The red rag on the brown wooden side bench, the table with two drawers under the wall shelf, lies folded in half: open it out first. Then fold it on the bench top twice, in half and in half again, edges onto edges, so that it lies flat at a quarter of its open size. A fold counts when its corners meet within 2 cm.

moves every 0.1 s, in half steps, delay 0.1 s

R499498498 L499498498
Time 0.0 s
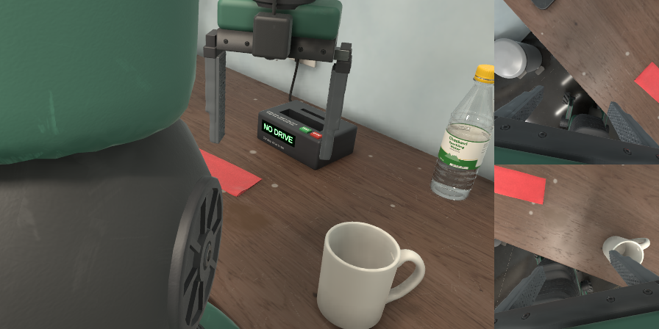C531 R505553354500600500597500476110e486441292 L420561421500600500597500476110e401463351

B502503495
B507512484
B514525469
R492496503 L492500503 B521536454
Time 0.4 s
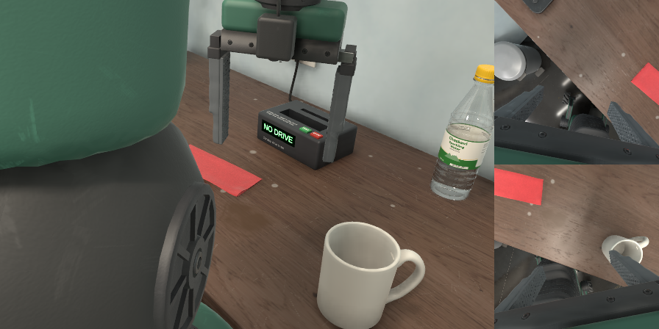C531 R506553354499600500596501471110e482442293 L425561424499600500596501471110e400463357

B527543443
B530548436
B532550433
B532549433
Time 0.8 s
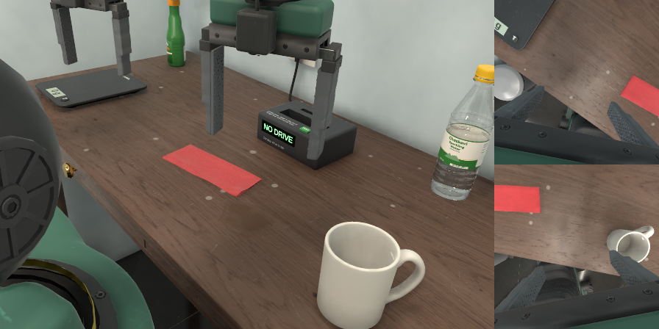C531 R502553357500600500589500454110e469441301 L435561442500600500589500454110e400463379

B530546438
B525540446
B519531458
B512520472
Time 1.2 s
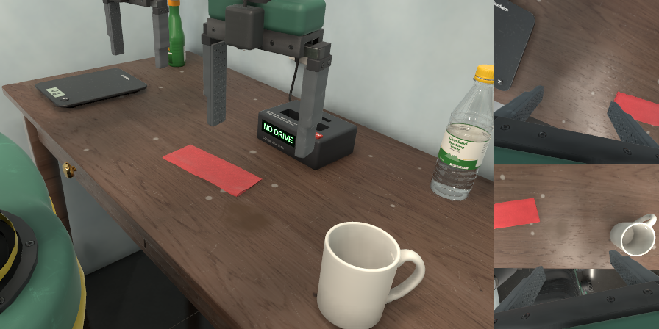C531 R501553360500600499580500440110e459441309 L450562455500600499580500440110e405463397

B505508488
hold
hold
hold
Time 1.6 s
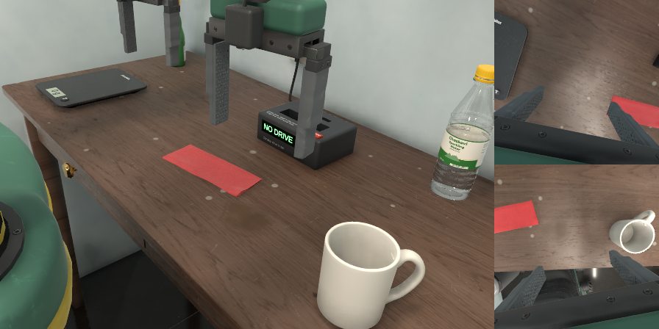C531 R502553359500600500578500438110e459441310 L453561455500600500578500438110e406463399

hold
hold
hold
hold
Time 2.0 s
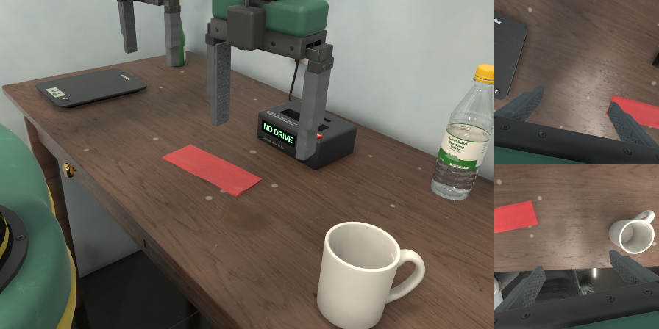C531 R502553360500600500578500438110e458441310 L452561455500600500578500438110e406463400

hold
hold
R498500514506486501460 L506500488501514494460
R496504531511472502460 L512502476502528489460
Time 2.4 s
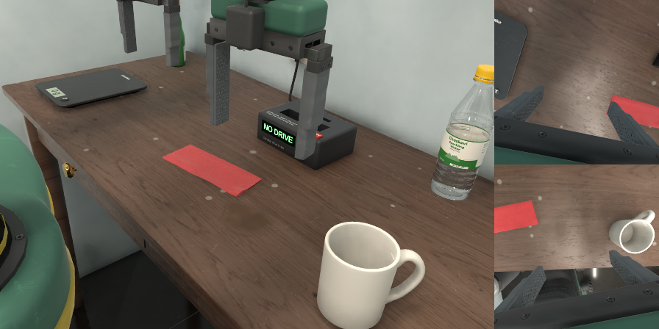C531 R502553361500600501581501441103e459442311 L453562454501600500576499435102e405462399

R493506538516468501460 L516502471502536486460
R492508536516466501460 L516504471501536484460
R494510535516466501460 L514508472501536484460
R495512536516466501468 L514508472502534486469
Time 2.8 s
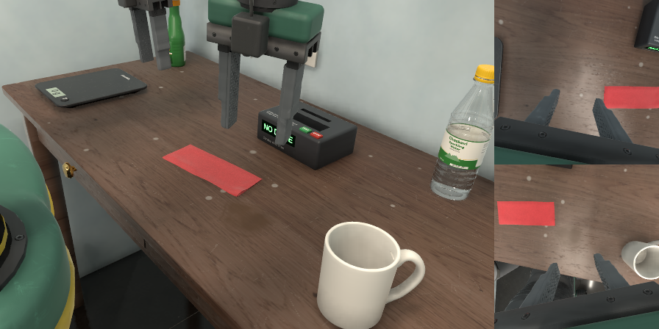C531 R501556368497599511593507463045e461442313 L456563449512599499556493418044e401459398

R495514536514468502500 L514510472502534486500
R494516535514468502500 L515512474501536484500
R494518535516466501500 L515514474501536484500
R494520535516466501500 L512514473502534486500
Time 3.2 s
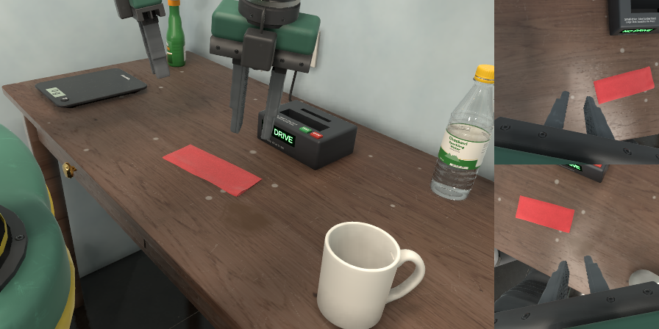C531 R500560376492598520599511488028e465444316 L460567443522598496532489406027e397458400

R494520532516466501500 L512514473502534486500
R494520532516466501500 L514514475501534484500
R495522534516468501500 L514516475501536484500
R495524534516468501500 L514518475502536486500
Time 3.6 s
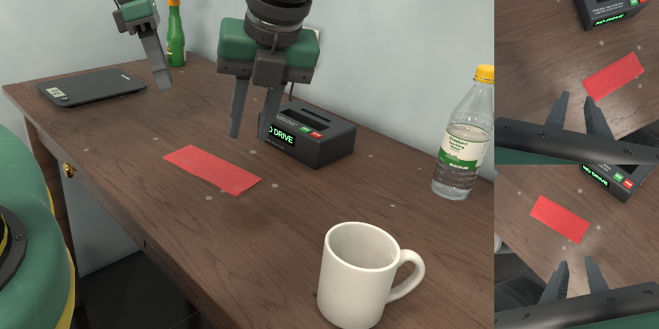C531 R499565384485595528598511513028e472447320 L463570438530595491506488401027e393459404

R496524531514466502500 L512518473500534487500
R494524529514466502500 L512518476501534484500
R494528529516468501500 L512520476501534484500
R494532529516468501500 L512524476501536484500
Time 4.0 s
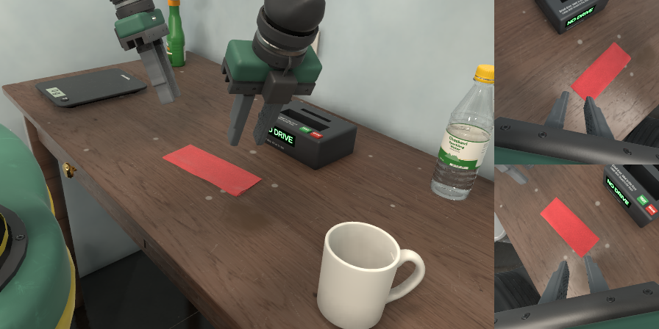C531 R498571391477592532592510538028e482453323 L466575433536592483479490403027e390464410

R494534529516466501500 L512526479502536486500
R494538529516466501500 L512528479502534486500
R496542528516468501500 L513532478501534484500
R496544528514468502500 L510534477501534484500
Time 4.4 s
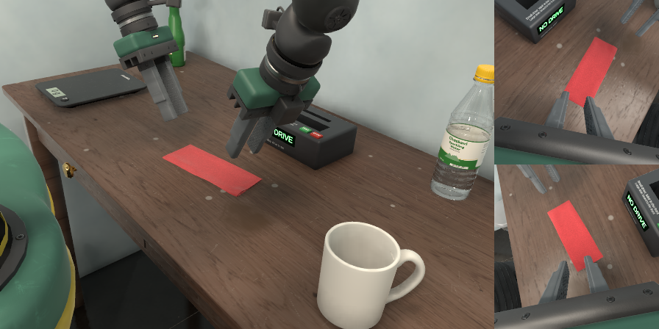C531 R497580397467588535579505561028e493462327 L469582428540588474454494411027e388472417

R495546526514466502500 L510534477502534486500
R495542524514468502500 L510532480502532486500
R498526514510482500500 L505520486501520492500
L501504494500508497500
